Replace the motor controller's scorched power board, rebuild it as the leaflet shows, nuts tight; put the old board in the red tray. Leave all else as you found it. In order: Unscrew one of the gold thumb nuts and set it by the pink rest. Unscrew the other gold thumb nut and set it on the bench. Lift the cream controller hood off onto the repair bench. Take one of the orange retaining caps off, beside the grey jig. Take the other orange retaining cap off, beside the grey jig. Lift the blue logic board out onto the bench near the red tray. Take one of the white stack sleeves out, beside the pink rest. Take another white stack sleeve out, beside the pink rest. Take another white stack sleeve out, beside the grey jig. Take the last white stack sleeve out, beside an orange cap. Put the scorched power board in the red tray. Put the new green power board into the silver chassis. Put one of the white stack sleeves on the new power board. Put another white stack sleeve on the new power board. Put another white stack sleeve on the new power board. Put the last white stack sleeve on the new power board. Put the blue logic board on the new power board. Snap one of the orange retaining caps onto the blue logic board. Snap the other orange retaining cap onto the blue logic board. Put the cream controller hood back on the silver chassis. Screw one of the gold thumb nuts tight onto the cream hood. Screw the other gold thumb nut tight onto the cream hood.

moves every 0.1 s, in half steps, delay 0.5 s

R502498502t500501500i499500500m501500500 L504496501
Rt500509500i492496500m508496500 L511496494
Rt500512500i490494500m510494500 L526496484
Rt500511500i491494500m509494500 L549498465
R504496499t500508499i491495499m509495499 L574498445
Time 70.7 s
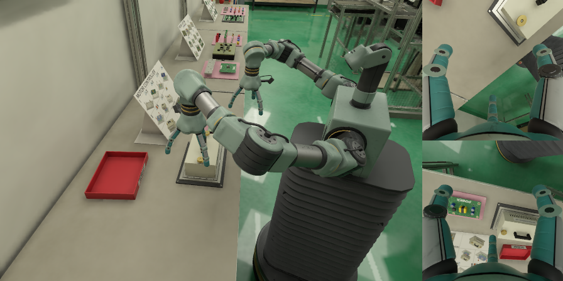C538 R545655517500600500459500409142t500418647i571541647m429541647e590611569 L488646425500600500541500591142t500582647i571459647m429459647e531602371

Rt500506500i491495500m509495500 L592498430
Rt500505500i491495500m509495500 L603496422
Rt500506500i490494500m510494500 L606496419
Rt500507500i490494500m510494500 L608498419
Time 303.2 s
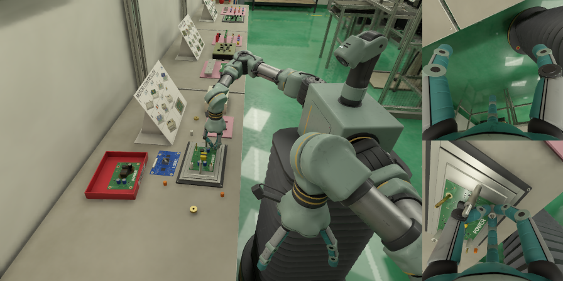C538 R508695493500600497599499488008t500488646i510505646m489506646e541620554 L546630329500600500495500600142t500582647i571459647m429459647e596601289

Rt500496500i503502500m497502500
Rt500494500i506504500m495503500
Rm496502500
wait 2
Rm500501500
hold
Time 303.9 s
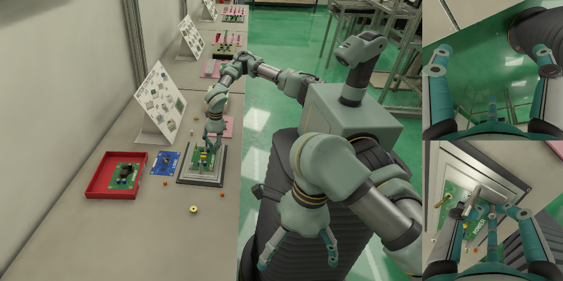C538 R508695493501600497599499488015t500484646i513507646m486508646e541620555 L546630329500600500495500600142t500582647i571459647m429459647e596601289

R502496500t500500501
R502486500
R502474502
R502452502
R500430502
R499404504500496500500
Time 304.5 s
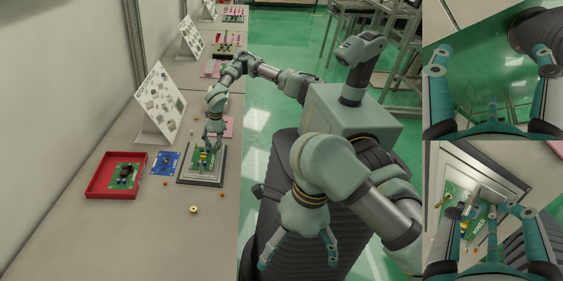C538 R508695493501600497599499488025t500479646i518510646m482510646e541620555 L546630329500600500495500600142t500582647i571459647m429459647e596601289

R494394511500492500500
R474412537502490500500
R452446563502490500500
R431482587502490500500
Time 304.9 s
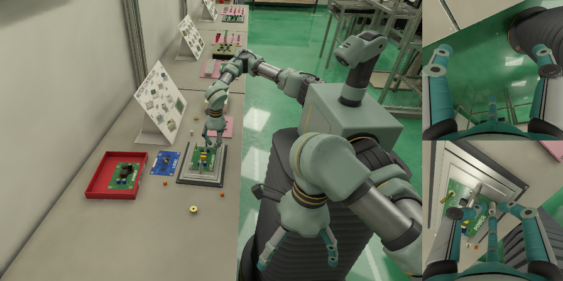C538 R508690493500600497599499488025t500479647i518510646m482511646e542618555 L546630329500600500495500600142t500582647i571459647m429459647e596601289

R425504596502490500500
R421514600502490502500
R423518598502488502500e498502498
R423520598502488502500e488504492
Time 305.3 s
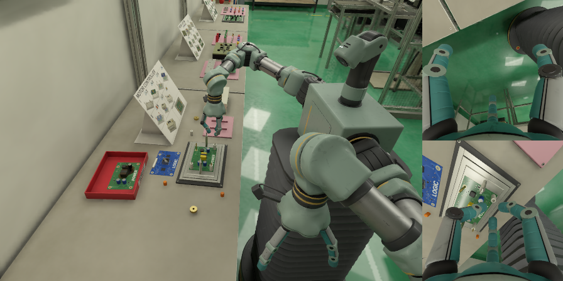C538 R506675496500600498600500492025t500479647i518510646m482511646e544611556 L546630329500600500495500600142t500582647i571459647m429459647e596601289

R428526591502488502500e482508487
R442550575502490502500e477522486
R460572553502490502500
R480576528
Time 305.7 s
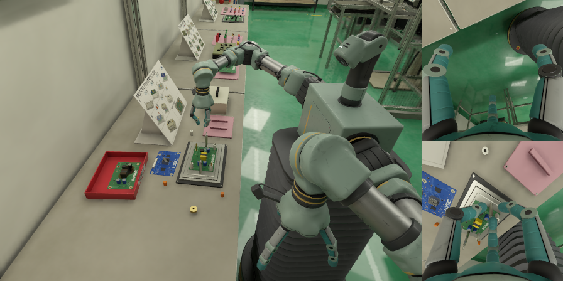C538 R493675512501600498600499498025t500479647i518510646m482511646e546610558 L545630329500600500495500600142t500582647i571459647m429459647e596601289

R492562512503494504500
R500536502
hold
hold
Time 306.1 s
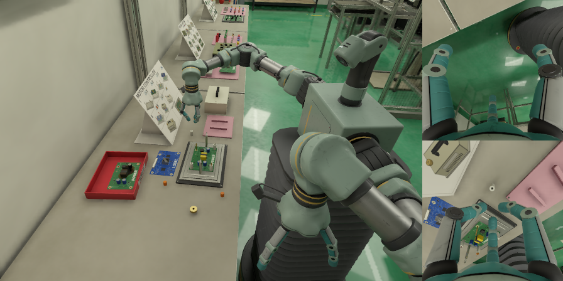C538 R481681526501600499600499505025t500479647i518510646m482511646e545611556 L546630329500600500495500600142t500582647i571459647m429459647e596601289

hold
hold
hold
hold
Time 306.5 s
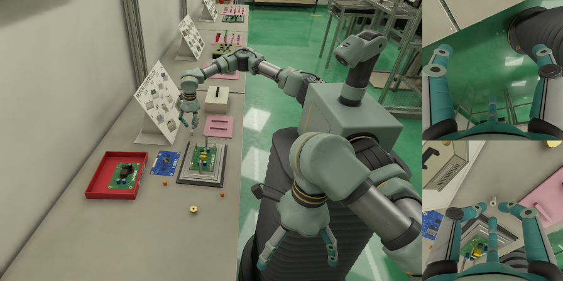C538 R479692529500600500600500508025t500479647i518510646m482511646e543616555 L546630329500600500495500600142t500582647i571459647m429459647e596601289

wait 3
R502496500
hold
hold
R502510500
R504524499
R504538501
R504544501
R502540502
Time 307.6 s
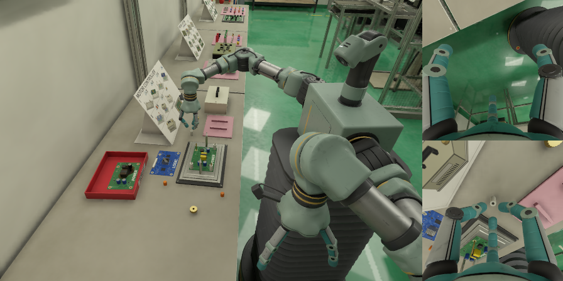C538 R479692529500600500600500508025t500479647i518510646m482511646e543617556 L546630329500600500495500600142t500582647i571459647m429459647e596601289

R502532500
R502518500
hold
hold
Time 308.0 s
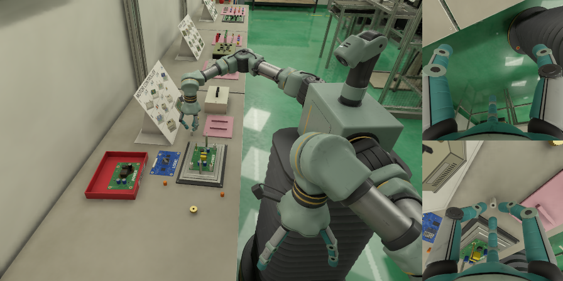C538 R479695528500600500600500508025t500479647i518510646m482511646e543618555 L546630329500600500495500600142t500582647i571459647m429459647e596601289

hold
Rt500505500i497498500m503498500
R502498502i496498500
Rt500506499i496498500m503498500
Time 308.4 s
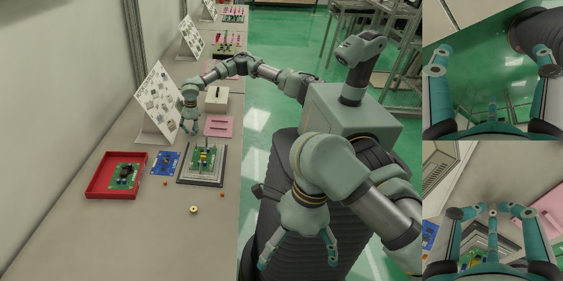C538 R479701528500600500600500508025t500479647i518510646m482511646e542622555 L546630329500600500495500600142t500582647i571459647m429459647e596601289

Rt500506500i496498500m504498500
Rt500505500i496498500m503498500
Rt500505500i496498500m504498500
Rt500500499i500499500m504498500
Rm502499500
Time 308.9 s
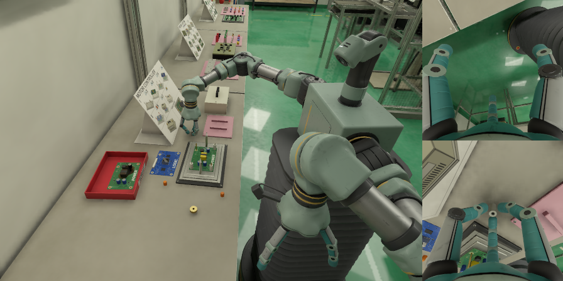C538 R479702528500600500600500508020t500483647i516509647m484510646e542622555 L546630329500600500495500600142t500582647i571459647m429459647e596601289

Rt500506497i492495496m505496497
Rt500512495i485492492m511493493
R502496500
R502484500
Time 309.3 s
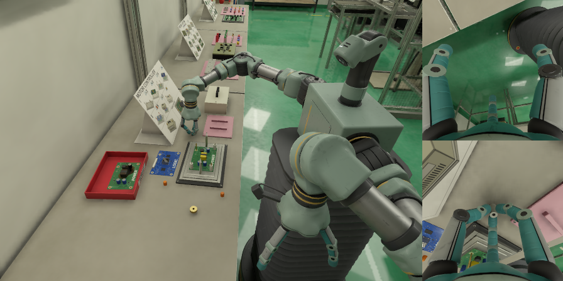C538 R479702529500600500600500508011t500488647i512508647m488508646e542622555 L546630329500600500495500600142t500582647i571459647m429459647e596601289

R502466500
R503434495i487491492
R506410485
R512402453
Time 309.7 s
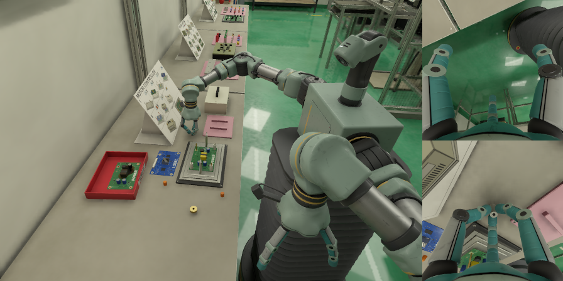C538 R479702529500600500600500508008t500489646i512507647m489506646e542622555 L546630329500600500495500600142t500582647i571459647m429459647e596601289

R519408420
R523422393500500498500
R525430380
R526434376m511495494
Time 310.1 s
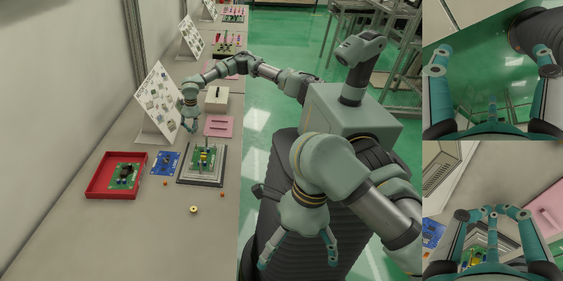C538 R479697529500600500600500508008t500490646i511507647m489506646e542620555 L546630329500600500495500600142t500582647i571459647m429459647e596601289

R528444378
R527480392e460482452
R522520413
R513550447
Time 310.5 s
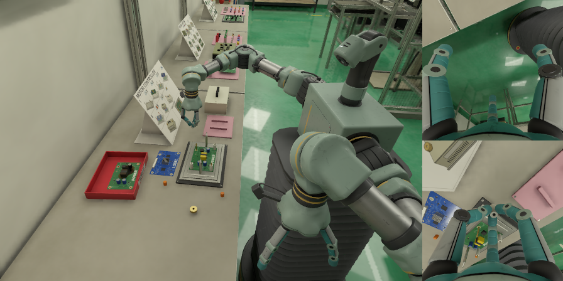C538 R482682518499600500600501508008t500490646i512507647m489506646e542612554 L546630329500600500495500600142t500582647i571459647m429459647e596601289

R506554475
R503540493
hold
hold
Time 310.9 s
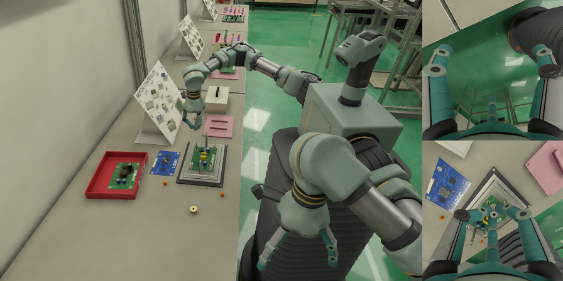C538 R486673497500600500600500508008t500490646i512507647m490506646e535607547 L546630329500600500495500600142t500582647i571459647m429459647e596601289

hold
hold
hold
hold
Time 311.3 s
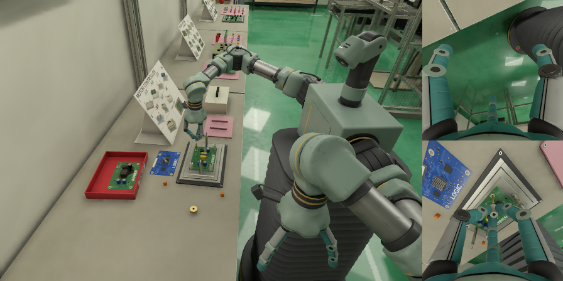C538 R487681490501600500600499508008t500490646i512507647m490506646e532611543 L545630329500600500495500600142t500582647i571459647m429459647e596601290

hold
R501498504
hold
hold
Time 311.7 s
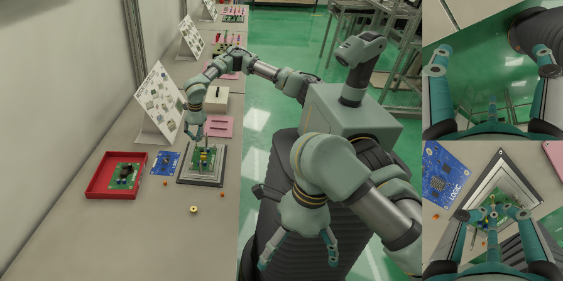C538 R487682490500600500600500508008t500490646i512507647m490506646e532611544 L546630329500600500495500600142t500582647i571459647m429459647e596601290

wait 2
R500502500
R500506500502500498500
R500510498t501509496i487490492m511496494
R502512500
R502512500
R502512502
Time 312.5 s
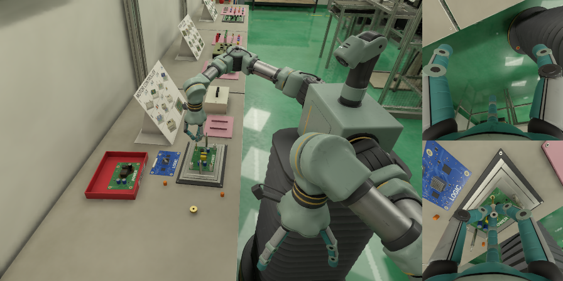C538 R487682490500600500600500508008t500490646i512507647m490506646e532611544 L546630329500600500495500600142t500582647i571459647m429459647e596601290

R502512502
R502512502
R502512502t501509495i486492491m510495494
R502510502
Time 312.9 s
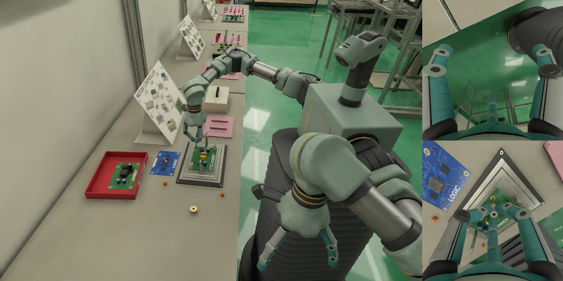C538 R486684490501600501600498508008t500490647i512506647m490507646e531612543 L546630329500600500495500600142t500582647i571459647m429459647e596601290

R502512502
R502512502
R502512502
R502510502
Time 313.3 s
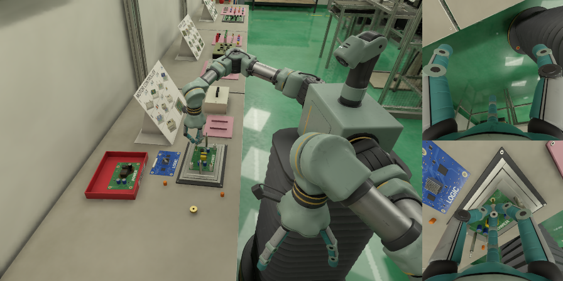C538 R486687490501600501600498508008t500490647i512506647m490507646e531613542 L546630329500600500495500600142t500582647i571459647m429459647e596601290

R502510502
R502512502
R500512502
R500512502
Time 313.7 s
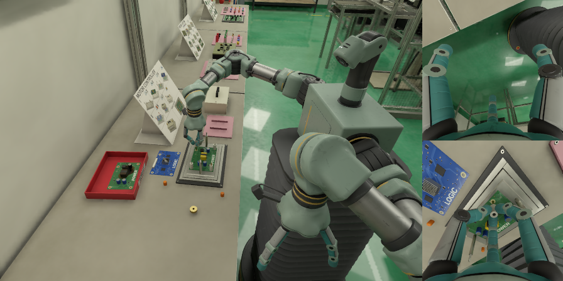C538 R487689490501600501600498508008t500490646i512506646m490507645e530615542 L546630329500600500495500600142t500582647i571459647m429459647e596601290

R502512502
R502512502
R502512502t501509496i485492492m509494495
R502510502
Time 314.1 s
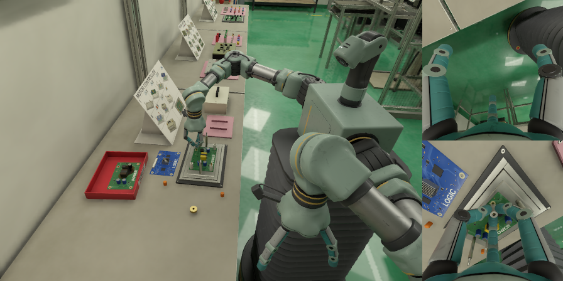C538 R487691490501600501600498508008t500490646i512506646m490507645e530616542 L546630329500600500495500600142t500582647i571459647m429459647e596601290

hold
hold
R502502502t501510494i484491490m512494493
Rt501512494i483490489m514493492
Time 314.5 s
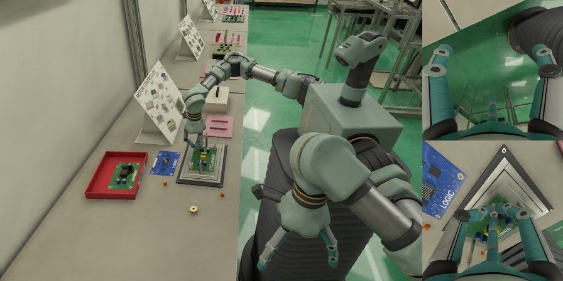C538 R486694490501600501600499508008t500490646i512507646m490507645e530617542 L546630329500600500495500600142t500582647i571459647m429459647e596601290

Rt501513493i481489488m516492490
Rt501512493
Rt501506497i490494495m508496496
Rt500499500i499500500m500500501
Rt500498500i501501500m499501500
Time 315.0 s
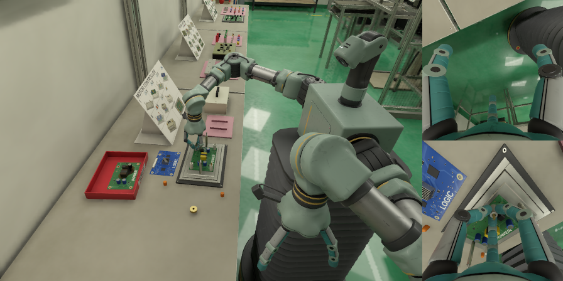C538 R486695490501600501600499508007t500490646i511507646m490506646e530618542 L546630329500600500495500600142t500582647i571459647m429459647e596601290

Rt500497500i502501500m498501500
Rt500497500i503502500m497502500
Rt500491500i507504500m493504500
Rt500484500i513507500m487508500
Ri510505500m489506500
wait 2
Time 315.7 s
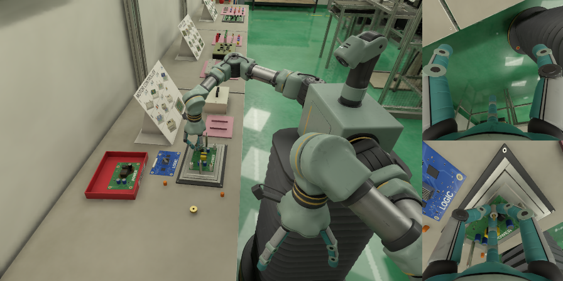C538 R486695490501600501600499508012t500487646i513508647m488507646e530618542 L546630329500600500495500600142t500582647i571459647m429459647e596601290

hold
hold
hold
hold
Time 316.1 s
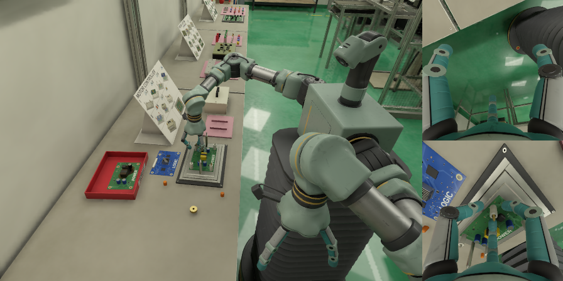C538 R486695490501600501600499508039t500472646i524514647m476514646e530618542 L546630329500600500495500600142t500582647i571459647m429459647e596601290

R502490500
R502480500
R502462502
R502440502
R498418500500508500500
R493406497500522500500
R476422490500534500500
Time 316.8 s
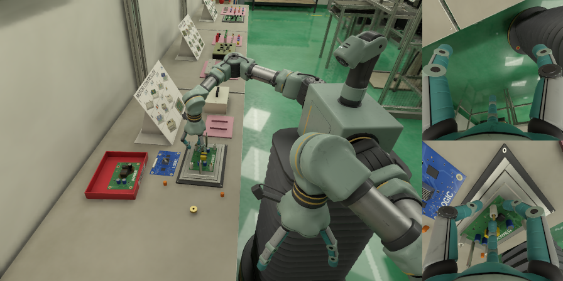C538 R486695490501600501600499508042t500471646i525515647m475515646e530618542 L546630329500600500495500600142t500582647i571459647m429459647e596601290

R452460480500542500500
R430500471500544500500
R417530465500544502500
R415540464500544502500
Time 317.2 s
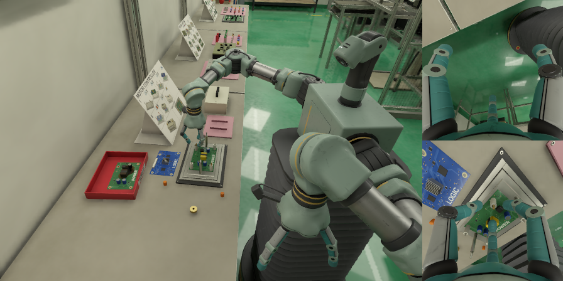C538 R486685490501600501600499506042t500471646i525515647m475515646e531614543 L546630329500600500495500600142t500582647i571459647m429459647e596601290

R417546465500544502500
R419544465498546502500
R419546467499546504500
R428542469499540504500
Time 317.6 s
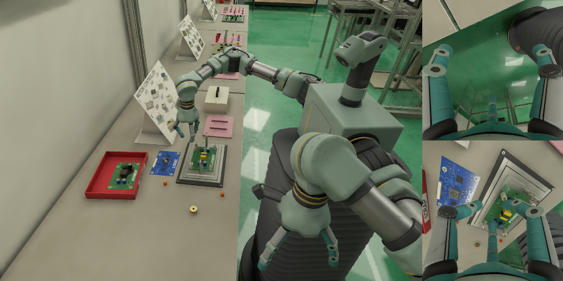C538 R478678487502600500598498482042t500471646i525515647m475515646e527610537 L546630329500600500495500600142t500582647i571459647m429459647e596601290

R443540477500532502500
R465530486500522502500
R483516495
hold
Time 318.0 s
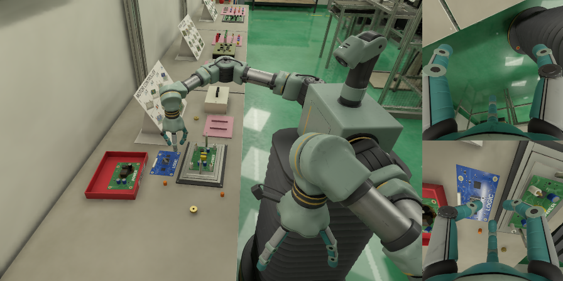C538 R463686480501600500590499457042t500471646i525515647m475515646e519616525 L545630329500600500495500600142t500582647i571459647m429459647e596601290

R501498504500502502500
hold
hold
hold
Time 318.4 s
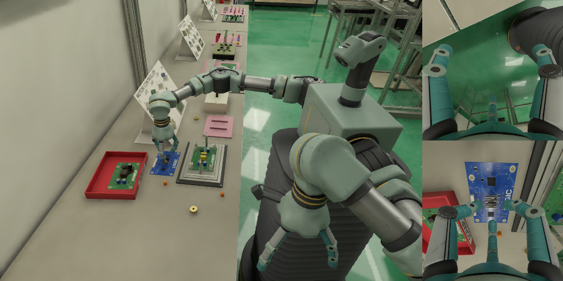C538 R453693476501600500581499441042t500471646i525515647m475515646e514622512 L545631329500600500495500600142t500582647i571459647m429459647e596601290

hold
R504510497
R504522497
R503536495
R502542498
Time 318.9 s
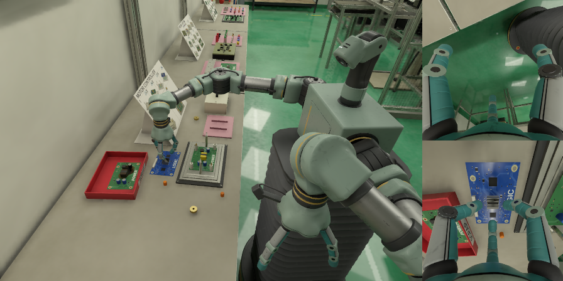C538 R453693476500600500580500440042t500471646i525515647m475515646e514623511 L546630329500600500495500600142t500582647i571459647m429459647e596601289

R502540500
R502532502
R505520503
hold
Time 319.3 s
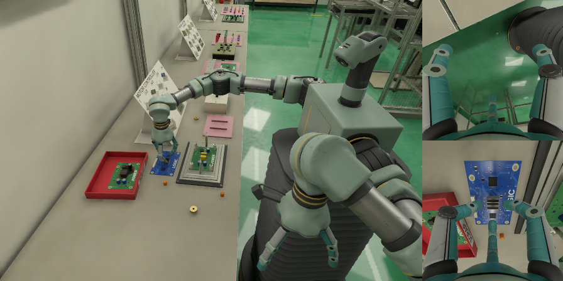C538 R453696476500600500580500440042t500471646i525515647m475515646e514624511 L546630329500600500495500600142t500582647i571459647m429459647e596601289

R502500502
hold
hold
hold
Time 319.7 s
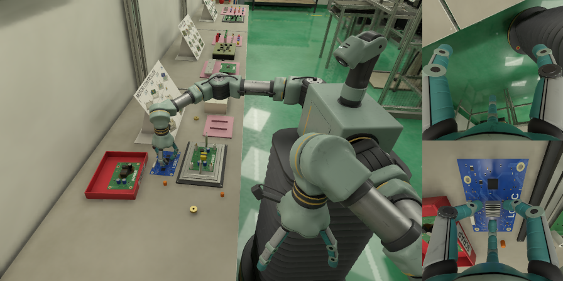C538 R453703475500600500580500440042t500471646i525515647m475515646e514628509 L546630329500600500495500600142t500582647i571459647m429459647e596601289

Rt500508500i493496500m506496500
Rt500501500i497498499m502499500
Rt500506498i491494496m509495497
Rt500504500i495497500m504498500
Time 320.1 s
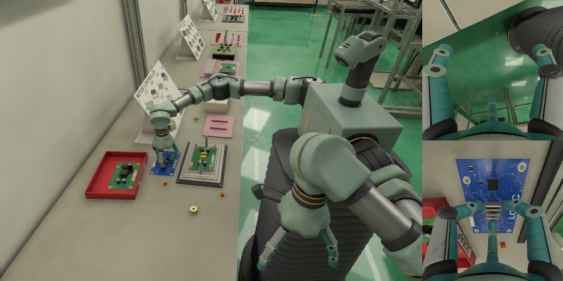C538 R453703475500600500580500440042t500471646i525515647m475515646e514629509 L546630329500600500495500600142t500582647i571459647m429459647e596601290

Rt500503501i502501501
Rt500497501i503501501m501500502
Rt500502499i497497499m501499500
Rt500509496i488493495m509495495
Rt500513495i484491493m513493493
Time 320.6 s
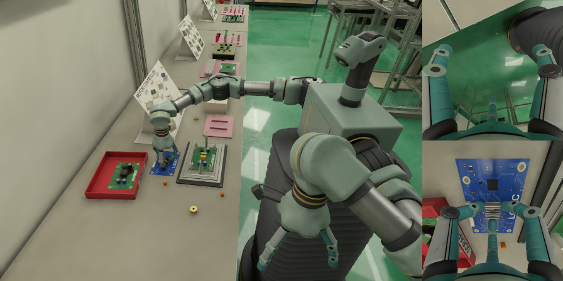C538 R453703475500600500580500440033t500475646i521512646m479512646e514629509 L546630329500600500495500600142t500582647i571459647m429459647e596601290

Ri486491493
R502490502m511494495
R504480501
R502458502m510494495
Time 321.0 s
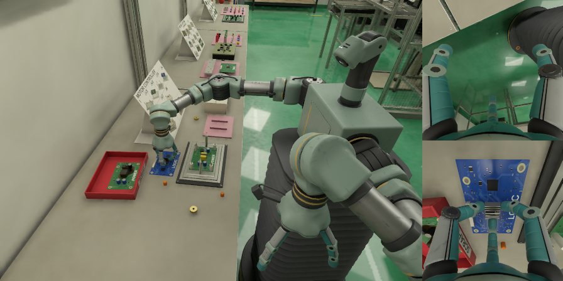C538 R453703475500600500580500440029t500476646i520512646m482510646e514629509 L546630329500600500495500600142t500582647i571459647m429459647e596601290

R503434504
R505408503
R509390503
R527388502t500512495i485489492m512493494
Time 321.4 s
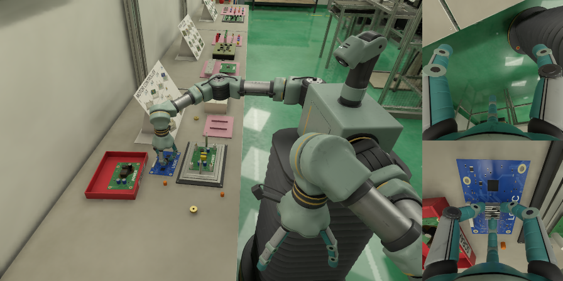C538 R453703475500600500580500440026t500477646i519512646m484509645e514629509 L546630329500600500495500600142t500582647i571459647m429459647e596601290

R555400501t500514494i483488490m514492492
R588424504t500516493i482486489m516491491
R610446504m516492491
R622462504
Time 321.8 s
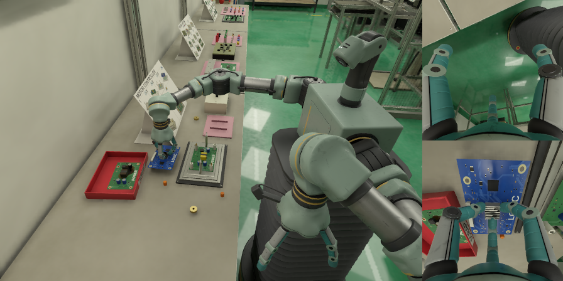C538 R453692476500600500580500440026t500477646i518512646m484509645e514623511 L546630329500600500495500600142t500582647i571459647m429459647e596601289

R626468503m515492492
R626472501
R626478503
R610504502
